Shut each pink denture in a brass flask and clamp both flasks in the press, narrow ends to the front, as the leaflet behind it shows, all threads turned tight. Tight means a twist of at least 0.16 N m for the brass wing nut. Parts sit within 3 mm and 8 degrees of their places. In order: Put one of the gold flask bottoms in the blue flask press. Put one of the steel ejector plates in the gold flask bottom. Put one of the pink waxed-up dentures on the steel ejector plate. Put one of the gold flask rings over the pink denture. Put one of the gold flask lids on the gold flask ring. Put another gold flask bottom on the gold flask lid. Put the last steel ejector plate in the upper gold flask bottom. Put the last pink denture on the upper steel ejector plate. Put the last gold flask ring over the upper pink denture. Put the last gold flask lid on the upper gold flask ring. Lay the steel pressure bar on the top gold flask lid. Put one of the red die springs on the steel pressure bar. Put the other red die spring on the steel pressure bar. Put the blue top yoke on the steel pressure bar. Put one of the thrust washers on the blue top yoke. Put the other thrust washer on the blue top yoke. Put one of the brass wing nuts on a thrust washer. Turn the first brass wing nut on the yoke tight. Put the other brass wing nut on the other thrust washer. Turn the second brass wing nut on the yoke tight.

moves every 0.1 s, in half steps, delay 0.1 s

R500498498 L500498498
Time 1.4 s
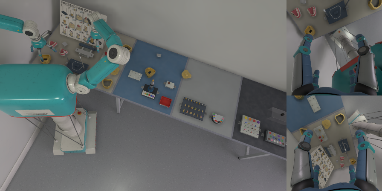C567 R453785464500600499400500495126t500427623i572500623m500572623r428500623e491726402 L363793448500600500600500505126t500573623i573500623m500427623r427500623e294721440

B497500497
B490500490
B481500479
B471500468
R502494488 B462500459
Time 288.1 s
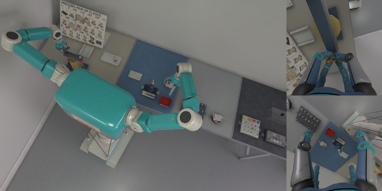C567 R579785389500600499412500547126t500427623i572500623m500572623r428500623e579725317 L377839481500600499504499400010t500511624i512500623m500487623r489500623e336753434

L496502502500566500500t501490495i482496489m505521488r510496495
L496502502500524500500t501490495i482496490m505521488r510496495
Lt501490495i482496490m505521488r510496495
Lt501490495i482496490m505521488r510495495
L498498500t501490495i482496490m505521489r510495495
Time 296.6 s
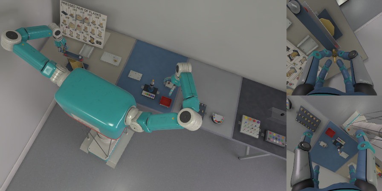C567 R579785389500600499412500547126t500427623i572500623m500572623r428500623e579725317 L377835482499600499486499401022t500518623i517500623m500482623r483500623e336751433

L498490498500398502500
L498496500500392500500
L500498500500390500500
L500498498500388502500
L500498498500388502500
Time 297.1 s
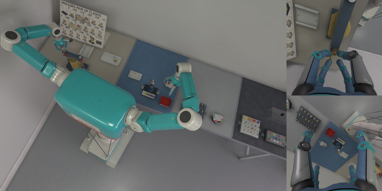C567 R579785389500600499412500547126t500427623i572500623m500572623r428500623e579725317 L377834482499600499573500432022t500518623i517500624m500482623r483500623e337750432

L500498500500390502500
L500498500500390500500
L500498500500390500500
L498498498500388502500
L498498498500390502500
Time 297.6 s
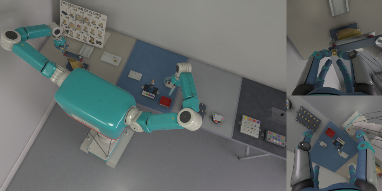C567 R579785389500600499412500547126t500427623i572500623m500572623r428500623e579725317 L377834482499600499596501527022t500518623i517500624m500482623r483500623e337749432

L500498498500388502500
L500496500500388502500
L500498500500388502500
L500498498500388500500
L500498498500390500500
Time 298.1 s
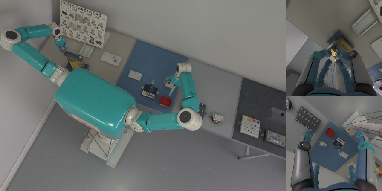C567 R579785389500600499412500547126t500427623i572500623m500572623r428500623e579725317 L377834482498600499526501597022t500518623i517500624m500482623r483500623e337749432

L500498500500390502500
L500498500500388502500
L498498500500388502500
L498498498500390502500
L500498498500390502500
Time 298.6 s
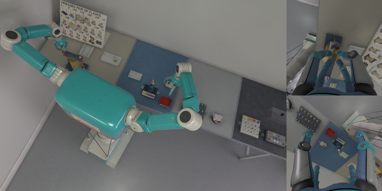C567 R579785389500600499412500547126t500427623i572500623m500572623r428500623e579725317 L377834482499600499430500572022t500518623i517500624m500482623r483500623e337749432

L500496498500390500500
L500504500500418500500
L500516500500462500500
L500522500500502500500
L498520498500530500500
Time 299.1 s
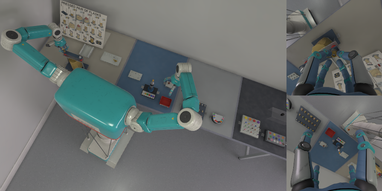C567 R579785389500600499412500547126t500427623i572500623m500572623r428500623e579725317 L378836482499600499401499513022t500518623i517500624m500482623r483500623e337750433

L498512498500562500500
L500502498500594500500
L500498500500612498500
L500498500500618498500m500501500
L498498498500620498500
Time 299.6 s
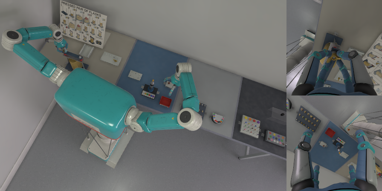C567 R579785389500600499412500547126t500427623i572500623m500572623r428500623e579725317 L377839482499600499437500577023t500518623i517500624m500482623r483500623e337752434

L498498498502620498500
L498498500502620498500t500499500
L498498500500620500500
L498498500500618500500
L498498500500620498500
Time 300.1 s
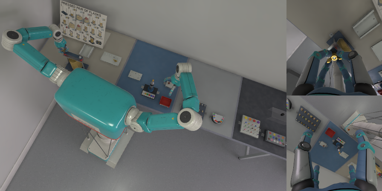C567 R579785389500600499412500547126t500427623i572500623m500572623r428500623e579725317 L377839482498600499541501591022t500517623i517500624m500482623r483500623e337752434

L498498498500620498500
L498498500500620498500m500501499
L500498500500620498500
L500498500500620498500
L500498500502620498500
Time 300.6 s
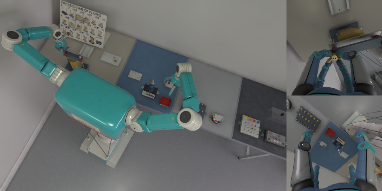C567 R579785389500600499412500547126t500427623i572500623m500572623r428500623e579725317 L377839482499600499600501504021t500518623i517500624m500483623r483500623e337752434

L500498500502620498500
L500498498500620500500
L500498500500620500500
L500498500500620498500
L498498498500620498500m500500501
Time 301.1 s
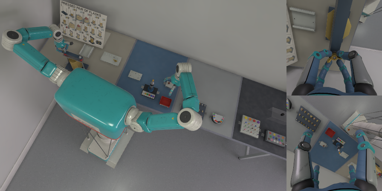C567 R579785389500600499412500547126t500427623i572500623m500572623r428500623e579725317 L378839482498600499548500412021t500518623i517500624m500483623r483500623e337752434

L498498498500620498500
L498498500500618500500
L498492500500576500500
L500484500500508500500
L500476500500452500500t500500499
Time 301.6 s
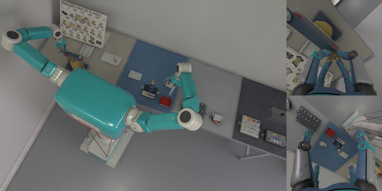C567 R579785389500600499412500547126t500427623i572500623m500572623r428500623e579725317 L377838482499600499464499407022t500518623i517500624m500482624r483500623e337751434

L500474500500426500500e498494492
L500480500500410502500
L500490498500400502500
L498498498500392500500t500500501
L500498498500390500500
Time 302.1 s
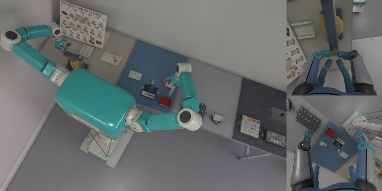C567 R579785389500600499412500547126t500427623i572500623m500572623r428500623e579725317 L377834482498600499540500408021t500518622i517500624m500483624r483500623e337750432

L500496500500390500500
L500498500500388502500
L500498498500388502500
L500498498500388500500
L500496500500390500500
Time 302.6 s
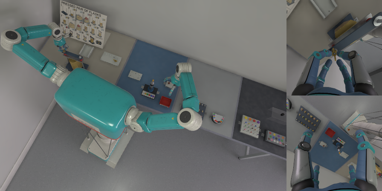C567 R579785389500600499412500547126t500427623i572500623m500572623r428500623e579725317 L377834482499600499599501487021t500518623i517500624m500483624r483500623e337750432

L500498500500390502500
L500498498500390502500
L500498498500388500500
L498498498500388500500
L498498500500390502500
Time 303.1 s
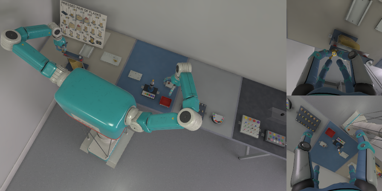C567 R579785389500600499412500547126t500427623i572500623m500572623r428500623e579725317 L377834482499600499562501579021t500517623i517500624m500483624r483500623e337749432

L500498500500390502500
L500498500500390502500
L500498498500390500500
L500498498500390500500
L500498498500390502500
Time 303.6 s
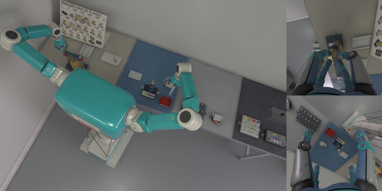C567 R579785389500600499412500547126t500427623i572500623m500572623r428500623e579725317 L377834482499600499465500594021t500517623i517500624m500483624r483500623e337749432

L500498500500388502500
L500498500500388500500
L498498500500390500500
L498504498500418500500
L500514498500462500500
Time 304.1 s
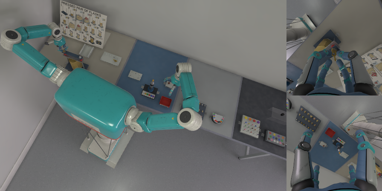C567 R579785389500600499412500547126t500427623i572500623m500572623r428500623e579725317 L377834482499600500402499521021t500517623i517500624m500483624r483500623e337749432

L500516498
hold
hold
hold
hold
L500506500500518500500
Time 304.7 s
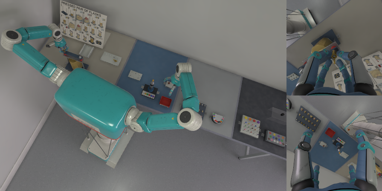C567 R579785389500600499412500547126t500427623i572500623m500572623r428500623e579725317 L377837482499600500401499512021t500517623i517500624m500483624r483500623e337750433

L500512500500542500500
L498510500500576500500
L498502500500604500500
L498498500500616500500
L498498500500618498500
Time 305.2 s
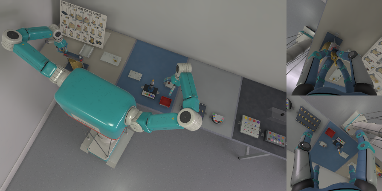C567 R579785389500600499412500547126t500427623i572500623m500572623r428500623e579725317 L377839482498600499427499569021t500517623i517500624m500483624r483500623e337752434

L500498500500618498500i501500500
L500498500500620498500i501500500
L500498500500620498500i501500500
L498498500500620498500i501500500
L498498500502620498500i501500499
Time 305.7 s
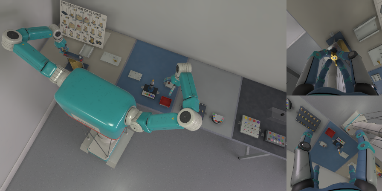C567 R579785389500600499412500547126t500427623i572500623m500572623r428500623e579725317 L377839482499600499528501596021t500517623i517500623m500483624r482500623e337752434

L500498498502620498500
L500498498500620500500
L498498498500620500500
L498498500500620498500
L498498498500620498500i499500500r501500499
